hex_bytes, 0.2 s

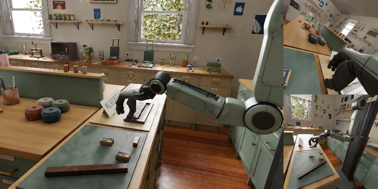R -66 352 775, -22 96 16, -63 -27 73, 37, tips 20 28 149, 30 83 150, 8 85 150, -13 49 80. Base. Camera 1305, 1 31 95, 100 -4 0

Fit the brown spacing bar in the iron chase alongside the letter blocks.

9996E87CE7DF7B08F1B11800800800800800800800800800800800800800800800
